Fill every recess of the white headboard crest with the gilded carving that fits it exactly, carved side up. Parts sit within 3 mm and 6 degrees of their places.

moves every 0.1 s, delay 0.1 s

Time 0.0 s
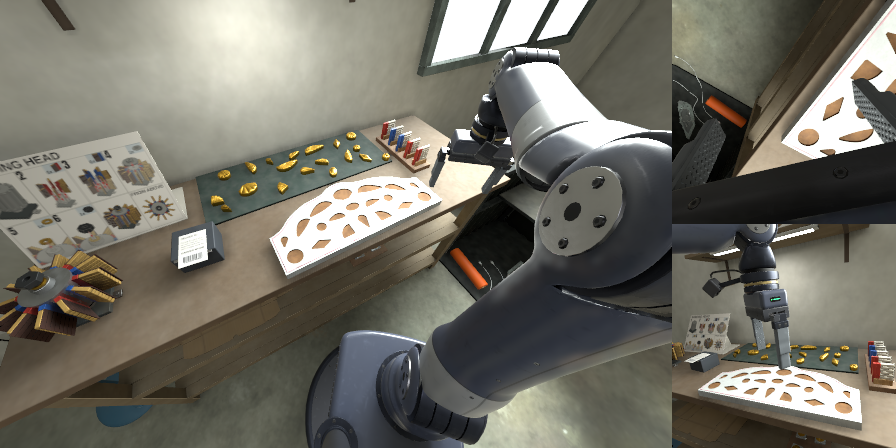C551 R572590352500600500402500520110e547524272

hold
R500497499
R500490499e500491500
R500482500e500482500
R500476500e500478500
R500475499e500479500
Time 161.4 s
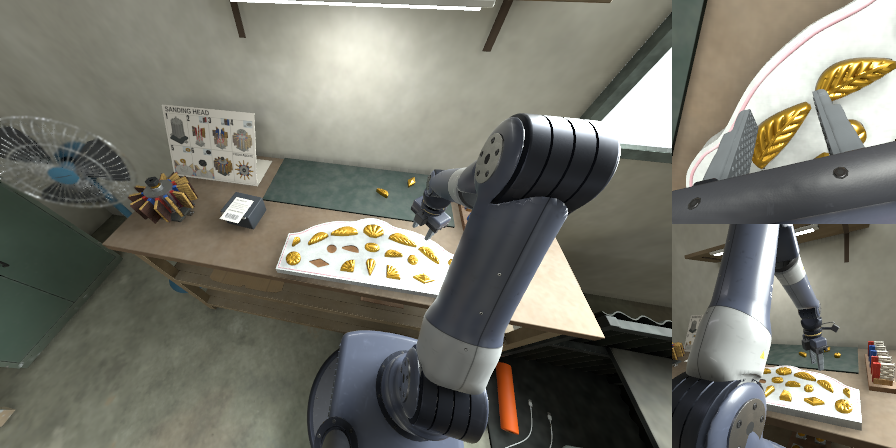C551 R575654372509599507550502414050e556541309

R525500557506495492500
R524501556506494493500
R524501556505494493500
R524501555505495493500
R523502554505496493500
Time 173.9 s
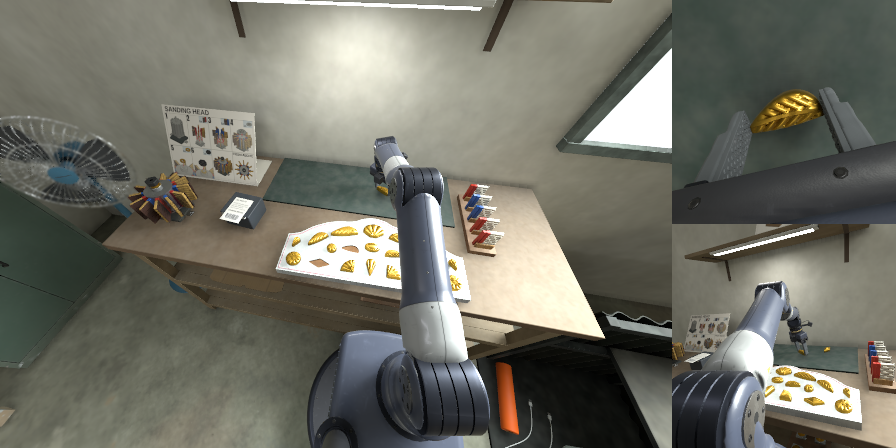C551 R551664430515598514568500427059e542581341

R489476478500495500500
R482481464500493500500
R477490454500492500500
R474494448500490500500
R473495445499489500500
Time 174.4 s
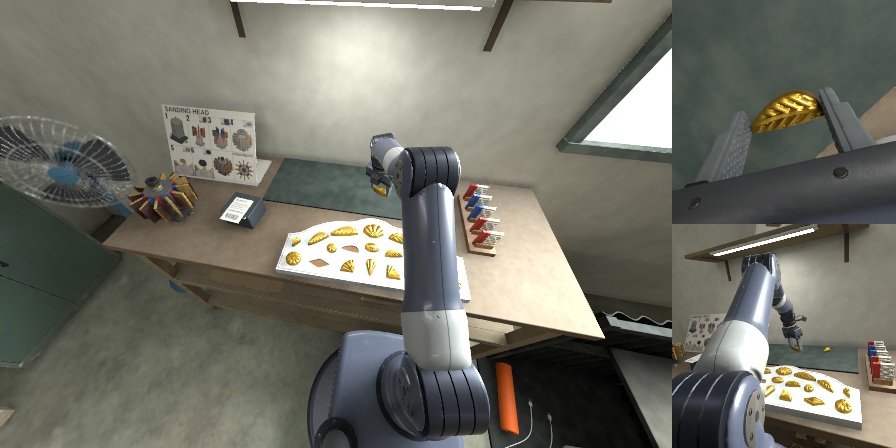C551 R543656416514598516575500434059e539562331

R472496444499489500500
R471496444499488501500
R471497442499488501500
R471498441499488500500
R471499442500488500500
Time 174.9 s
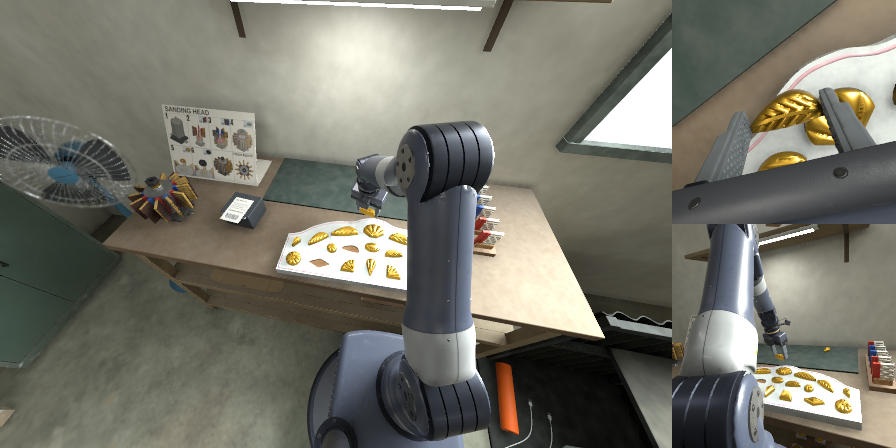C551 R526654383510598519589500454059e532540308

R471501444500489500500
R476509451499491500500
R482517462499493500500
R490519480
R497516494
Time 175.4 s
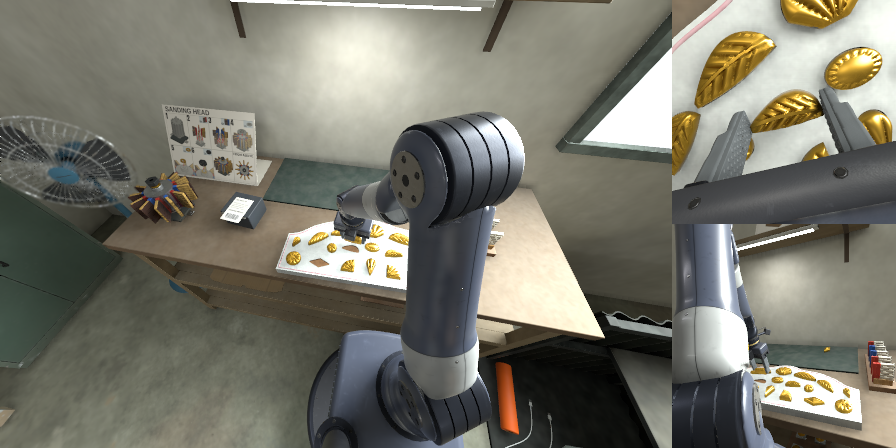C551 R513659359507598520595499470059e526535299

R500510499
hold
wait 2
R501499500
hold
R501499500
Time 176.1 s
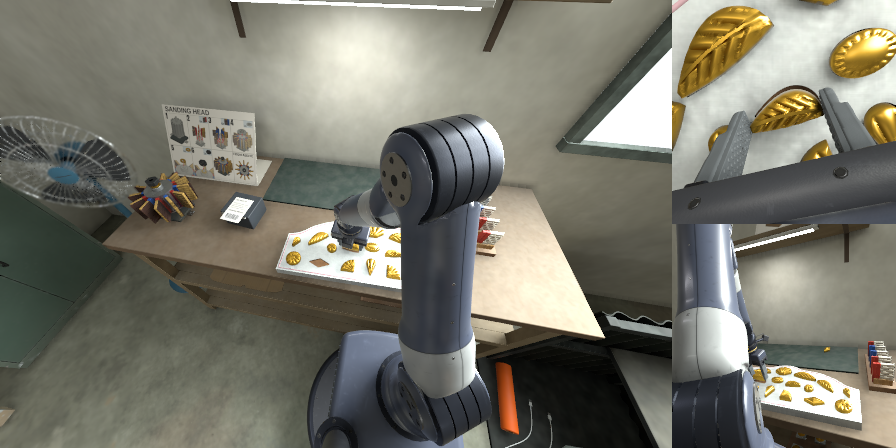C551 R512663358507598520595499469059e526536301

hold
R501500500
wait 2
R501499499
R501500499500499500495
R501503499
R501506499
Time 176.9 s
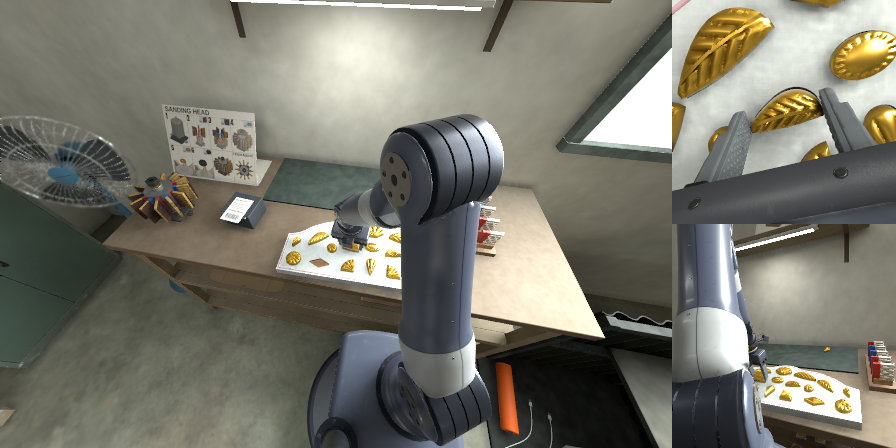C551 R513663358507598520595499470059e526537301

R501506499
R501505499
R501505499
R501505500
hold
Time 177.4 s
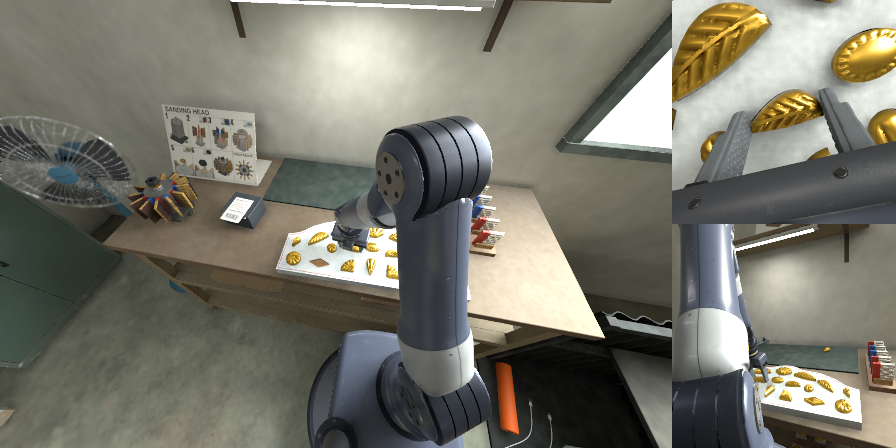C551 R513667358507598520595499470059e525538304

hold
R501500499500500500511
hold
hold
hold
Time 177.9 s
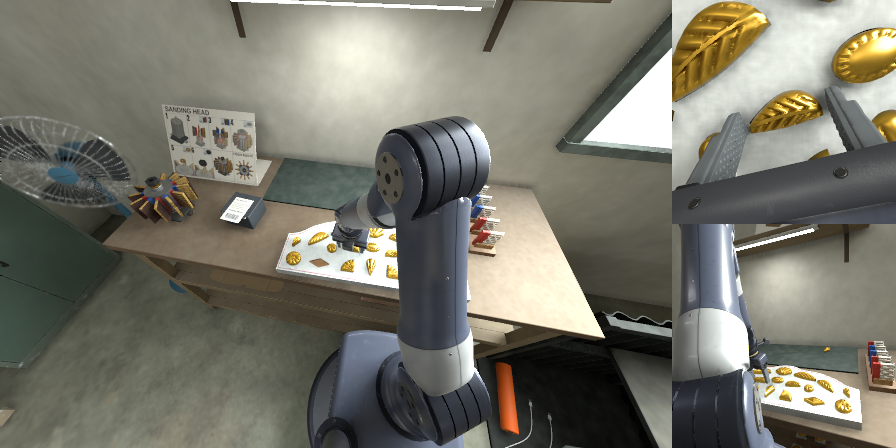C551 R513667358507598520595500470070e525538304

hold
hold
R500495500
R500489500
R500484499
R503482501
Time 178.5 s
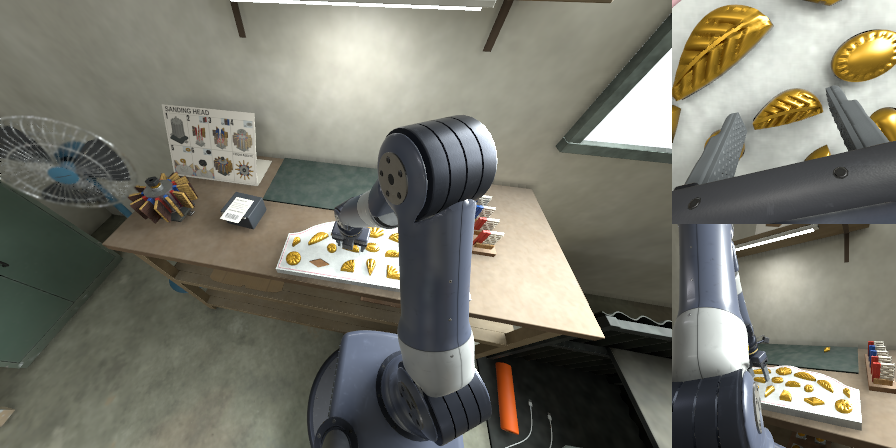C551 R513663358507598520595499470070e526536301

R511479512502501500500
R521479524503502499500
R530485536504502498500
R537492545505503497497
R540497548505503497500
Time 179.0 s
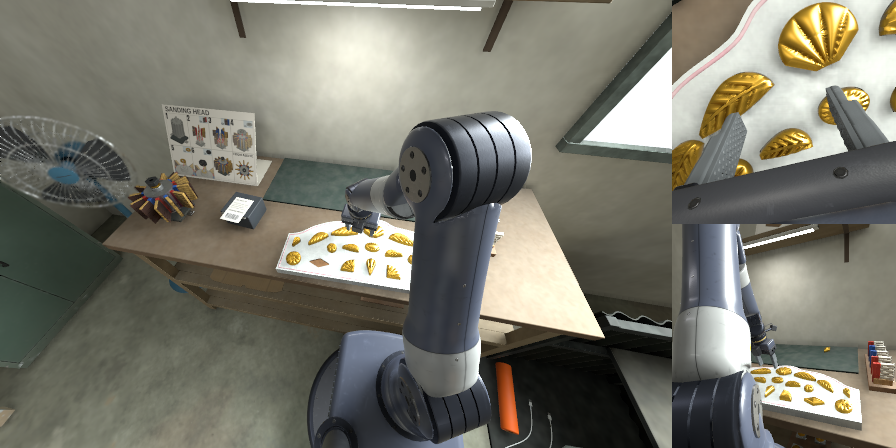C551 R525654373510596525594499467069e532536302

R540499548506503497497
R541499549507504497497
R541499550507504497497
R541499549507504496497
R540500549507504496497
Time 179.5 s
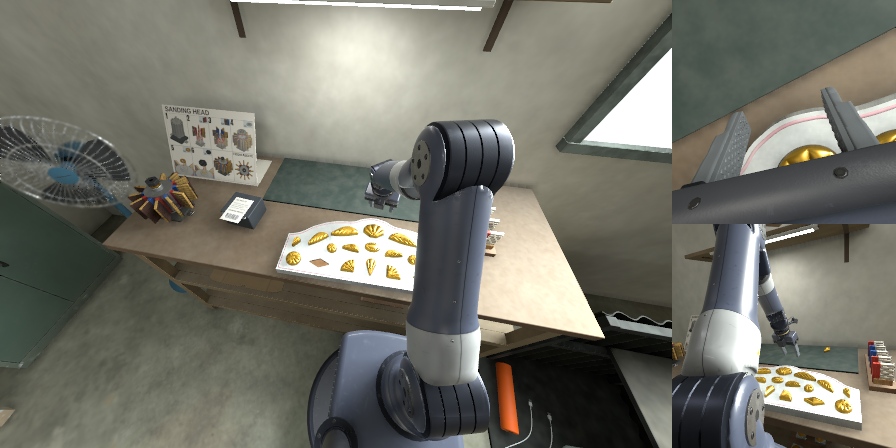C551 R546654400517592534592498461061e540545315

R539500548508504497497
R541500549508504497497
R540500549508504497497
R539501548507503497497
R539501548507503498497
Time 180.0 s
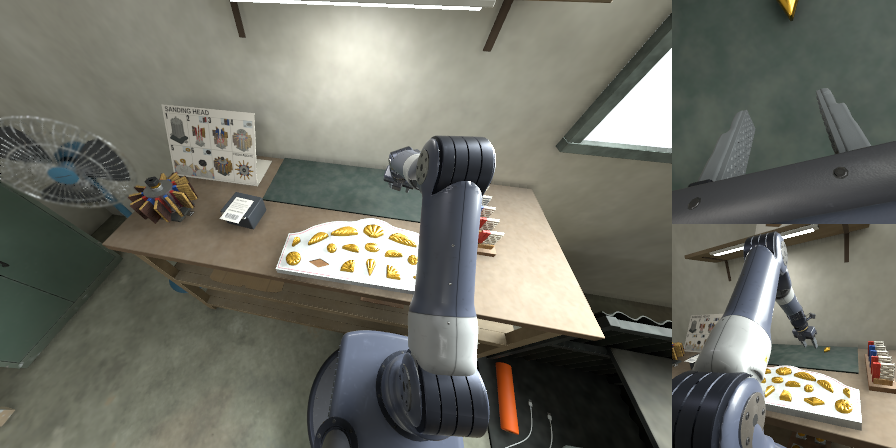C551 R568654426525586544589498454054e548560329

R538502546507503498496
R536503544506503498500
R532505540505502498500
R522511527504501499500
R510515513503501499500
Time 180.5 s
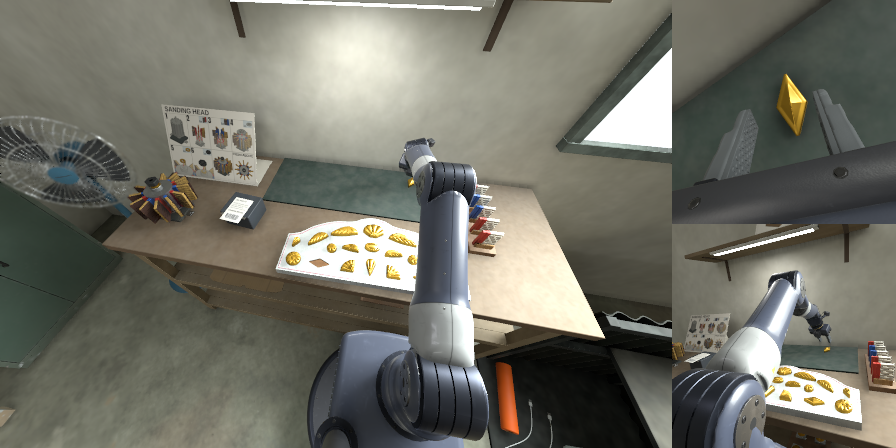C551 R585657448529582550587500450050e556581339

R503510504
hold
hold
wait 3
R499499499
hold
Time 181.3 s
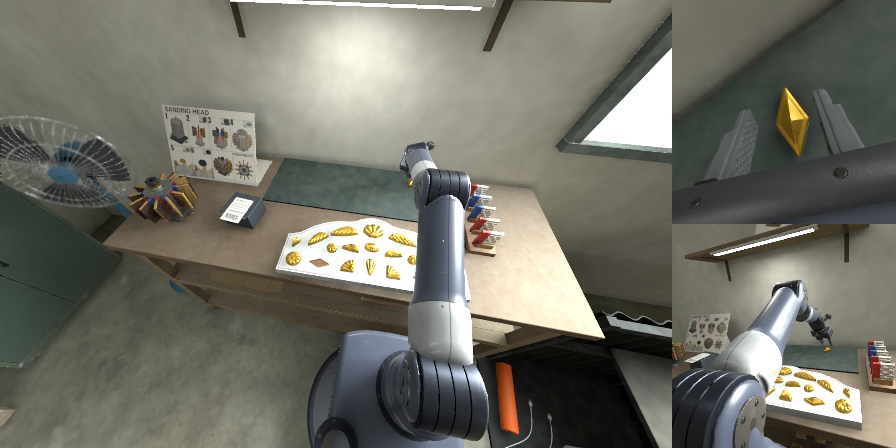C551 R586660449530581551586500449050e556584341

hold
hold
R501505498500502500497
R501511498500503500500
R501514499500502500497
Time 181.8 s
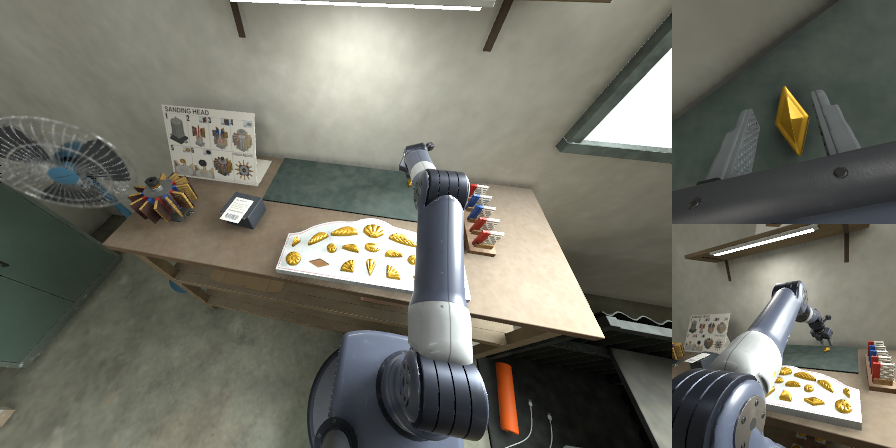C551 R586663449531581550585500448047e556585341

R501513499
R501511498500500500497
R500507498
R500504499500500500497
R500502499
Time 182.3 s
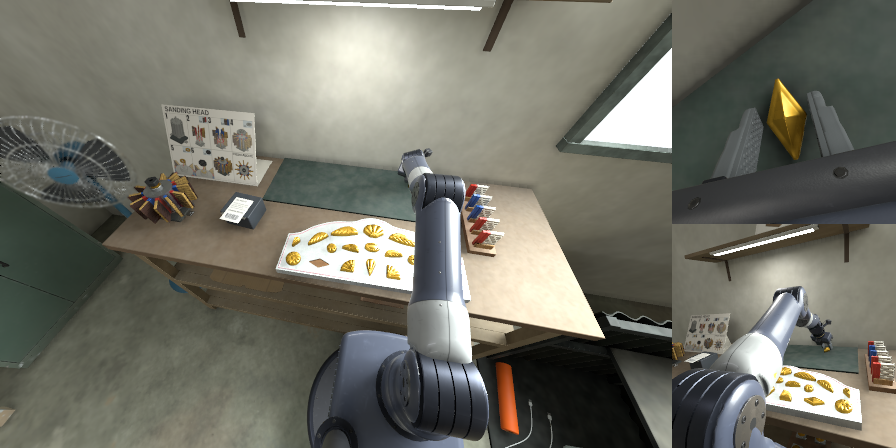C551 R586668449531581550585500447037e556588342

R500501499501500500497
hold
R501499499500500500497
hold
R500499499500500500497
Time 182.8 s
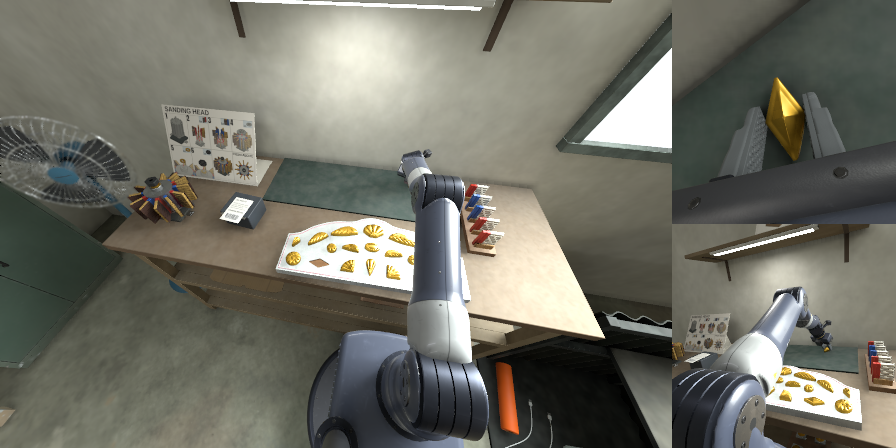C551 R586668449531581550585500447033e556588342

R500498499
R500493499
R500488499
R500483499
R499480497500501500500
R491478488499503501500
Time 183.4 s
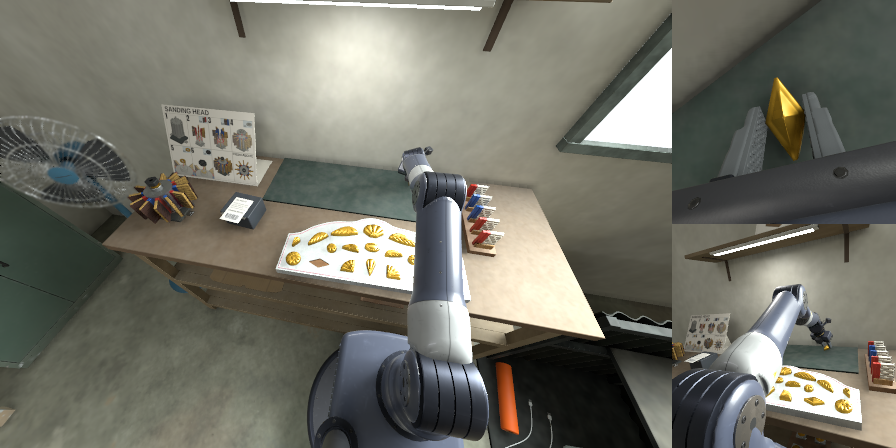C551 R586663449531580550585500447033e555584341

R480479478499506502500
R468483466499509502500
R460490457498511502500
R457495453498513502500
R455497451497514502500
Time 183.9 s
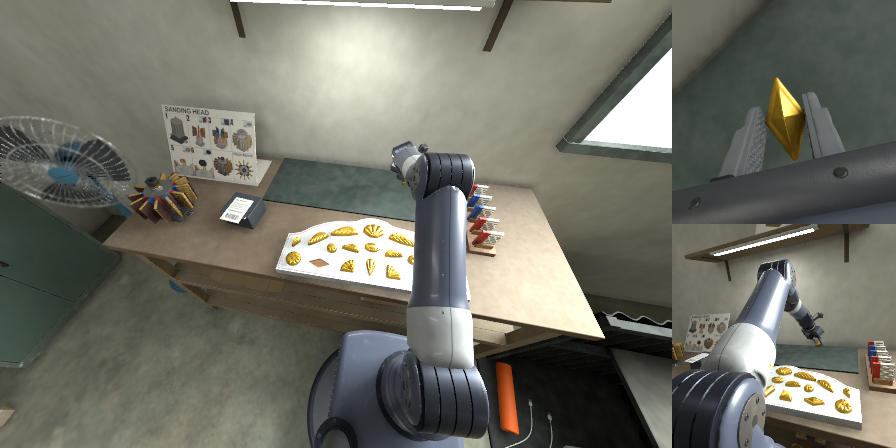C551 R571655433536582544576502435033e545564332

R455497450497515502500
R455497450498516502500
R455498451498517501500
R455498451498518501500
R455498450498518501500
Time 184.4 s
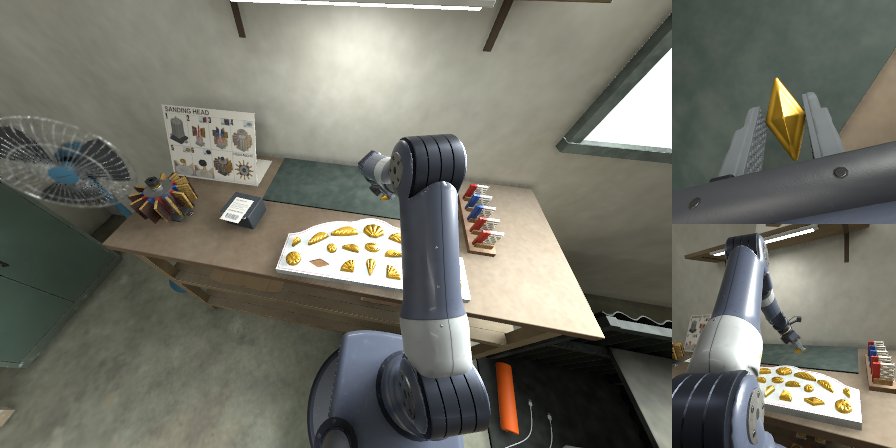C551 R546654407544585530554501416033e530552322

R455498450498518500500
R454499449499518499500
R455499450499518499500
R455499451499518499500
R455499451499517498500
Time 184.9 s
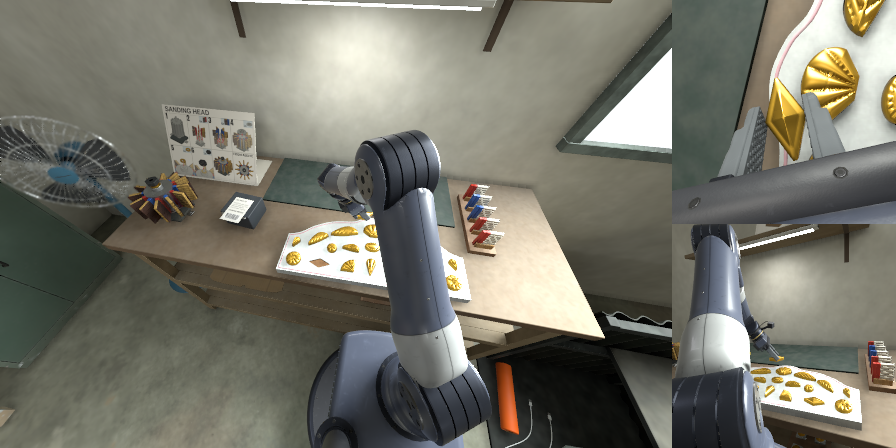C551 R522653380552585513523500403033e516549313

R454499450500516498500
R455500450500515498500
R454501450499515498500
R456503452499514498500
R463510459500511498500
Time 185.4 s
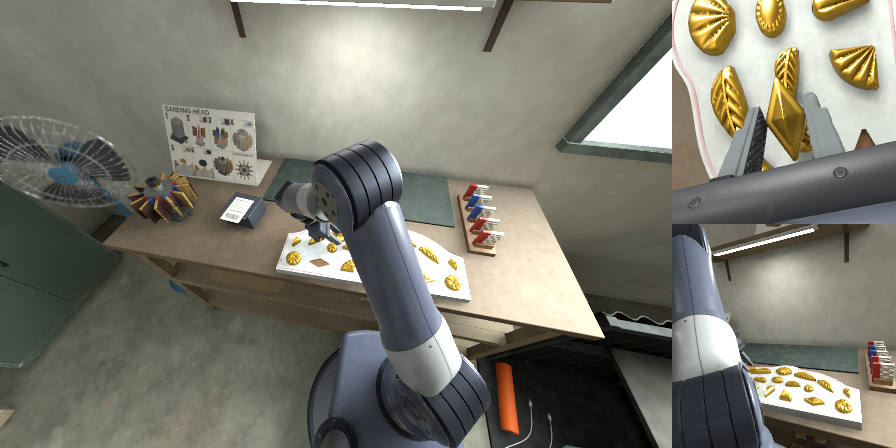C551 R497653354557582498495500400033e502549305

R471518467500509498500
R484519482
R495516494499502500500
R500509499
hold
